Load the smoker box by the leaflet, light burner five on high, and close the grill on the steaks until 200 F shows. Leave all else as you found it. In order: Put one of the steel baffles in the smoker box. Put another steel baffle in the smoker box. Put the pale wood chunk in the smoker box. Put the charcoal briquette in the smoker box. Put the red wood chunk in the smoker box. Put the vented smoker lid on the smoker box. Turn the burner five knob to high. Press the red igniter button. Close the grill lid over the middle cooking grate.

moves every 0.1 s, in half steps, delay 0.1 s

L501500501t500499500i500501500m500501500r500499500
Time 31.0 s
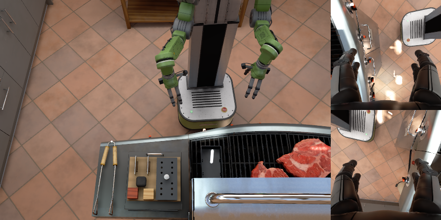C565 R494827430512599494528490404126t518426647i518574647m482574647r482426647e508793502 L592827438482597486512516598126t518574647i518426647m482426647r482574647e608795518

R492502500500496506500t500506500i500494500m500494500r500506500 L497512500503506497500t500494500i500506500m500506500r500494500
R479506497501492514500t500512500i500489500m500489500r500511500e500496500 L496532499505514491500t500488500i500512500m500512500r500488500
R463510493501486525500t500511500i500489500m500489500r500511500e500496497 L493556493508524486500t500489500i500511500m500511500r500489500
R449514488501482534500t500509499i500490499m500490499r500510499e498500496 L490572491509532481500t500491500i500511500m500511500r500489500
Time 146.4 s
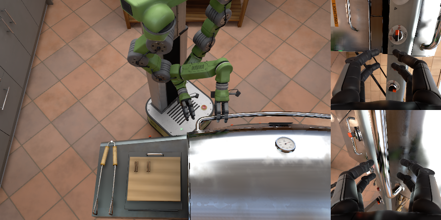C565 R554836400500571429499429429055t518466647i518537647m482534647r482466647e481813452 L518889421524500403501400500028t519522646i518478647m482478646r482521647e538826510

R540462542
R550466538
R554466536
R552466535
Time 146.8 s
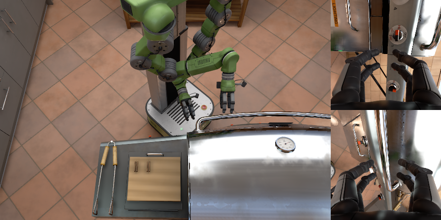C565 R563829408499570429499429430052t518466647i518534647m482534647r482466647e491810452 L518889422525500403501400500028t519522646i518478647m482478646r482521647e538826510

R551466536
R544470532
R534476526
R519486515
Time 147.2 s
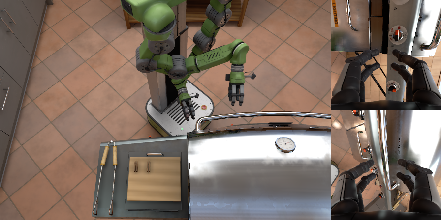C565 R573823414499571429499429429052t518466647i518534647m482534647r482466647e501806453 L518889422525500403501400500028t519522646i518478647m482478646r482521647e538826510

R507494507
hold
hold
hold
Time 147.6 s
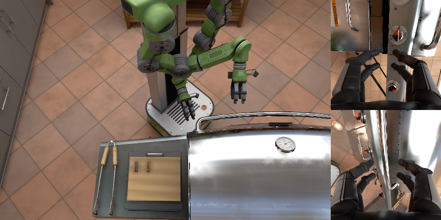C565 R574822415499571429499429429052t518466647i518534647m482534647r482466647e503805454 L518889422524500403501400500028t519522646i518478647m482478646r482521647e538826510

hold
hold
R499500499
hold
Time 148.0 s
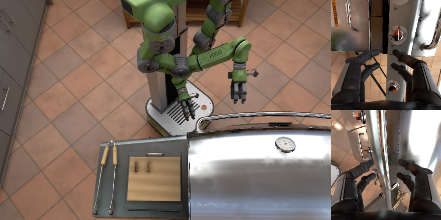C565 R574822415500571429499429429052t518466647i518534647m482534647r482466647e502805453 L518889422524500403501400500028t519522646i518478647m482478646r482521647e538826510

hold
R499500501
hold
hold
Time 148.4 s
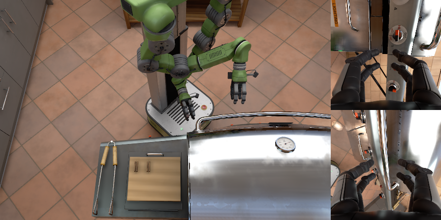C565 R574822415500571429499429429052t518466647i518534647m482534647r482466647e502805453 L518889422524500403501400500028t519522646i518478647m482478646r482521647e538826510

hold
hold
hold
hold
